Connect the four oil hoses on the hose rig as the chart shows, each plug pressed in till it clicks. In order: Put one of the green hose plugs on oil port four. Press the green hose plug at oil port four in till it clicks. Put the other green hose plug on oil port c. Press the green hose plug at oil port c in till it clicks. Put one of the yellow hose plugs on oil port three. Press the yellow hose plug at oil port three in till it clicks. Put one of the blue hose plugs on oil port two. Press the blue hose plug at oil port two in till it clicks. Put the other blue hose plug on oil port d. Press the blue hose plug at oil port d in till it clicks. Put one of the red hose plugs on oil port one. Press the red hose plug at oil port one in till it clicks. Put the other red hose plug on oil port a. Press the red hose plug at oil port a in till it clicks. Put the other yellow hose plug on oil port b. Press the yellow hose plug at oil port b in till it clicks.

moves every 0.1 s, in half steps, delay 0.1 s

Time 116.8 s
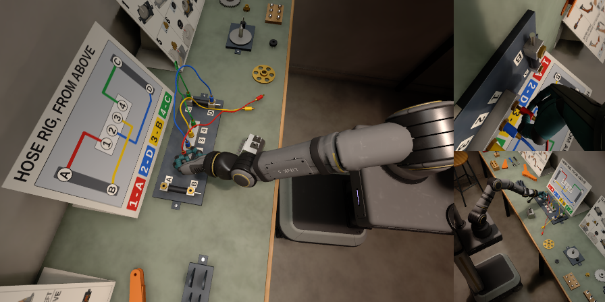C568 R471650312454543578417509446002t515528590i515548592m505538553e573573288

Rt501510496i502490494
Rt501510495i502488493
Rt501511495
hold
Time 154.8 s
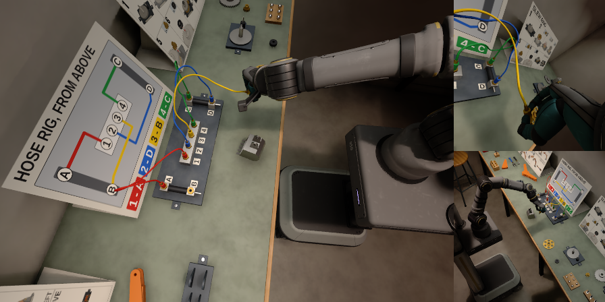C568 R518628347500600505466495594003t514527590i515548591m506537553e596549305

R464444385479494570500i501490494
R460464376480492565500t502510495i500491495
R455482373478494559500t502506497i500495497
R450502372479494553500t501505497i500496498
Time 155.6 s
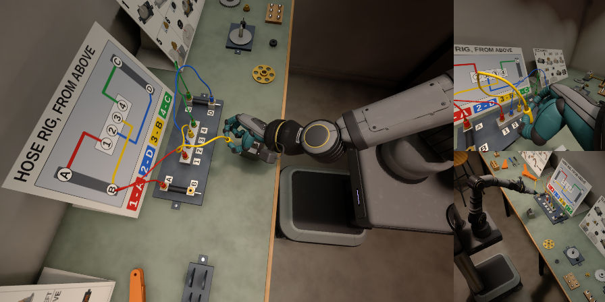C568 R501621304437575480464494593003t515527590i515548591m506537553e607545301

R414568423478496535500t501509496i501493497
R412576438481496532500t501510495i501492496
R416580456482498527500t502511494i502491495
R430578471487498522500t502512494i502490495
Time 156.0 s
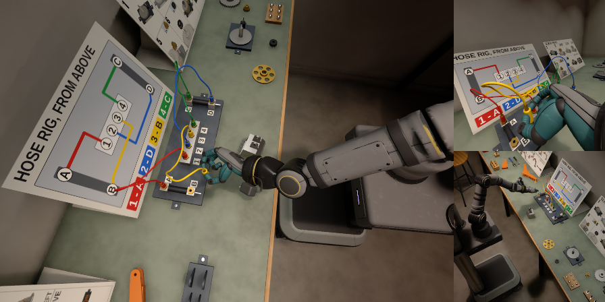C568 R486632290425558470462499592003t515527590i515548591m506537553e592553291

R448572483491500515500
R466556490496500509500t501512494
R479540497
R488524501t501511495i501491496
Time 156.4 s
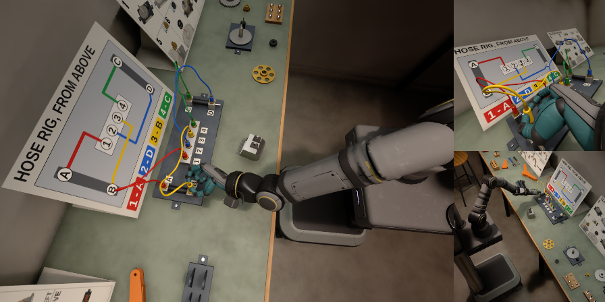C568 R478644286420550466461500592002t515527590i516547591m506537553e580565286

Rt501507497i501494498
Rt501506498i501496499
Ri501495498
hold
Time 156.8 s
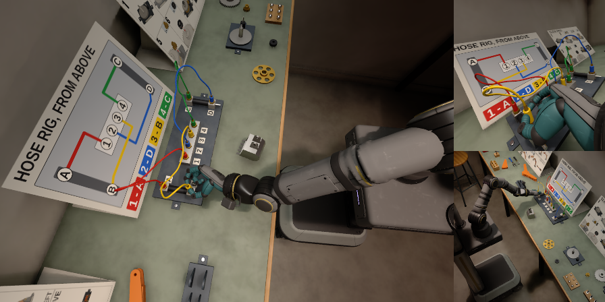C568 R476646285420550466461500592003t515527590i516548592m506537553e578568286

hold
R501502502501500504500
R501506502502500508500
R501512502505500511500
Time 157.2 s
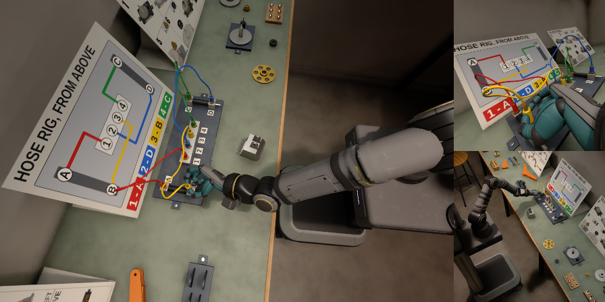C568 R476646286419549467461499592003t515527591i515548592m506537553e578568286

R498514501505500511500
R498514501504500509500
R498510501e496514486
Re499508490
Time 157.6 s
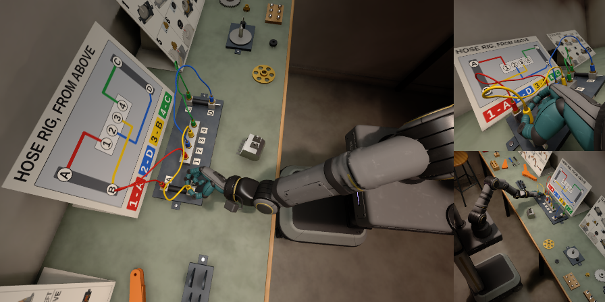C568 R476649286417545468462494592003t515527591i515548592m506537553e576571284

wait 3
R501500502
R502500501
R502502501
R501502502
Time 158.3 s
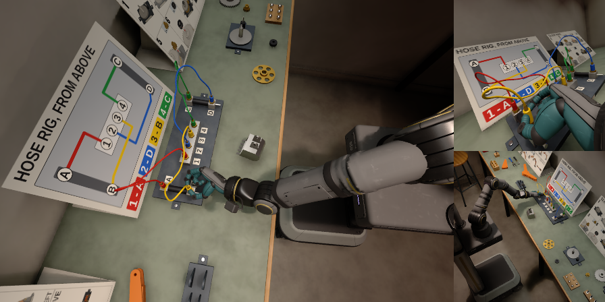C568 R476649286416545468462494592003t515527591i515548592m506537553e576572283

R501504502
R501506502
R501506502
R501506502
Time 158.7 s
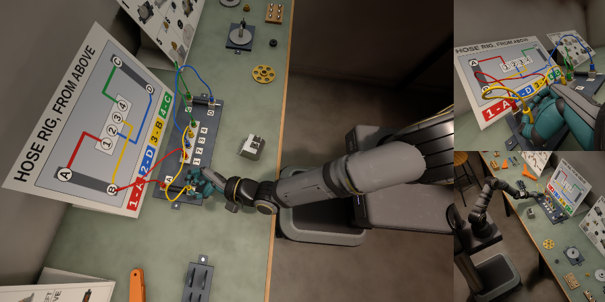C568 R476650286416545468462494592003t515527591i515548592m506537553e576573283

hold
hold
Rt501507497i501494497
Rt501509496i501493496
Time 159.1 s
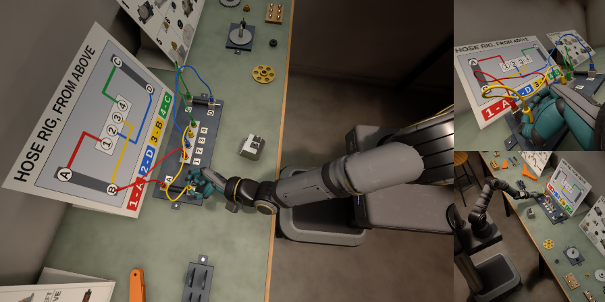C568 R476651286416545468462494592003t515527591i515548592m506537553e575573283

Rt501510495i501492495
Rt501512494i502490494
R498504501t501513494i502489494
R498506499
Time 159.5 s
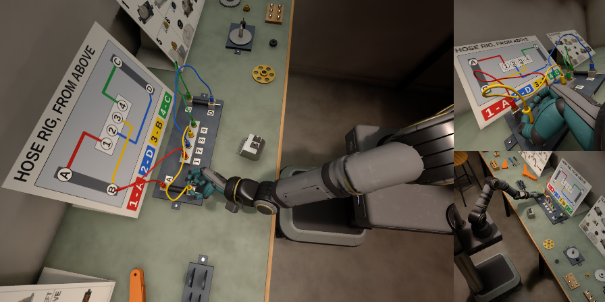C568 R476651286416545468462494592003t515527590i515548592m506537553e575573283

R498510501
R499510502t501512494
R499512504
R499512504
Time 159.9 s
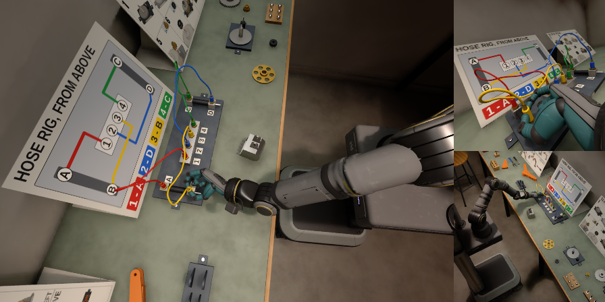C568 R476651285416544468461494592002t516528590i519547592m506537553e575574283

hold
hold
hold
R499504502t500506497i498493496
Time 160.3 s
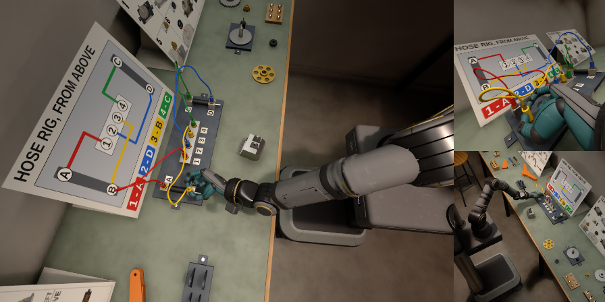C568 R476652285416544468461494592002t517528590i519547592m506537553e575574283

R499502502t499500500i500499500
Rt500499500i501501500
R499500502t500499500i501502500
Rt500498500i501502500
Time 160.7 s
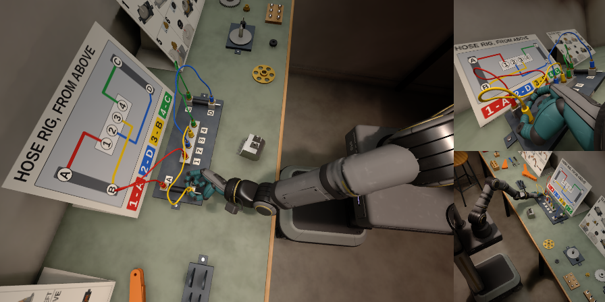C568 R476652285416545468461494592005t517526590i520549592m506537553e575574283

R501496502t499497500i500503500
R501490502498500499500t498495500i498506500m500499504
R500482500494500500500t498497500i497505500m500499506
R499474498491500498500t499500500i497503500m500499507
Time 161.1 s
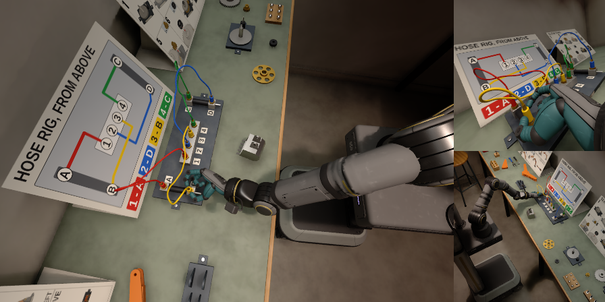C568 R476651285417545468461495592011t515522590i519553592m506537555e575574283

R499474496489500499500t500502500m500500505
R499480498t500502500i498501500
Rm500501502
hold
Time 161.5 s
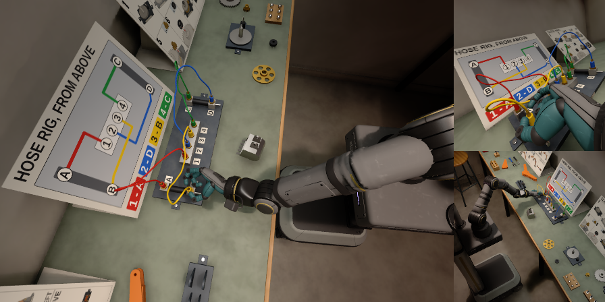C568 R476648285417544465461500592010t515523590i516556592m506536561e577570284

Ri499500500
hold
Rt500502500i500497500
Rt500505500i500495500
R498498501i500495500
Ri501494500
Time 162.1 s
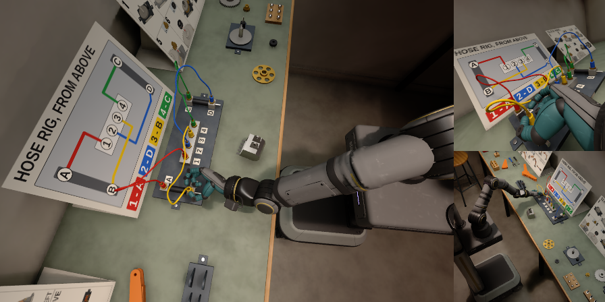C568 R476648285417544465461500592007t515525590i515553592m506537562e577570284

Ri501494500
Rt500501500i501494500
Rt500502500i501494499
Rt500503500i500496499
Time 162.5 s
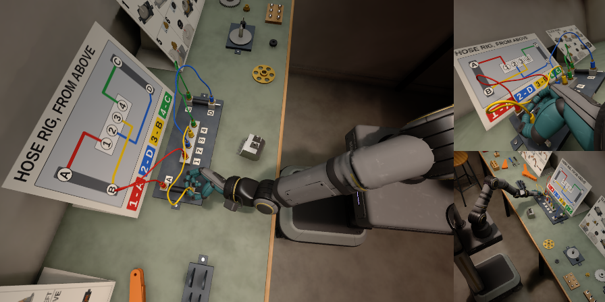C568 R476647284417544465461500592001t515528590i516546592m506537562e577570284

Rt500500499i500498499
Rt500503498i500496497m500500499
Rt500506497i501494496m500500497
Ri501494496
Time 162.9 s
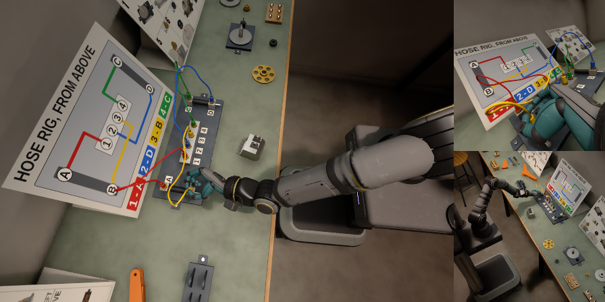C568 R476647284417544465461500592000t515529590i516544592m506537562e577570284

Rt501506498i501494497m500500497
Rm500500497
R499498504
R500500508m500500497
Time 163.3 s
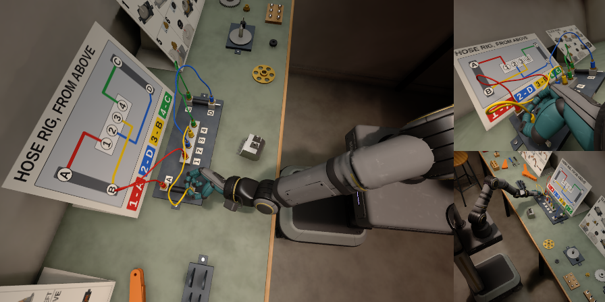C568 R476647284417544465461500592000t515530590i516543592m506537558e577570284

R500502508t501506497i502493496
R500506506m500500498
R499510502m500500498
R500514500
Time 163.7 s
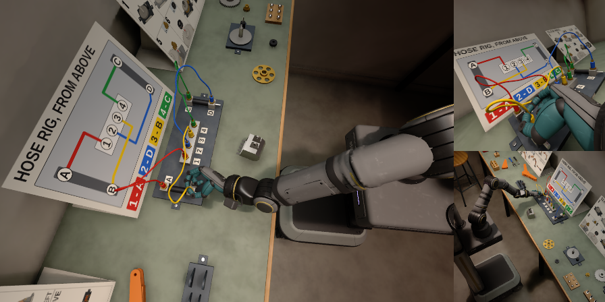C568 R476648285417544466462500592000t515530590i516543591m506537555e577570285

R500518500499500498500
R500520500
R498520501
R498520501i501494497m500501499
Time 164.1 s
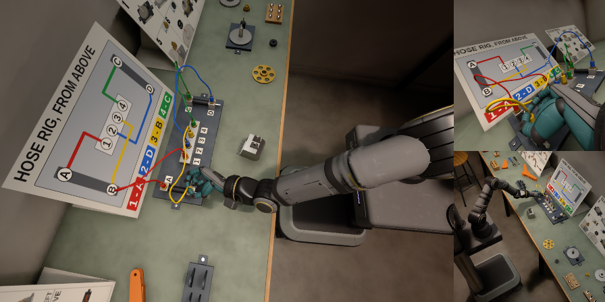C568 R476648285417543466462500592000t516530589i516543591m506537554e576571284

R499520498
hold
hold
hold
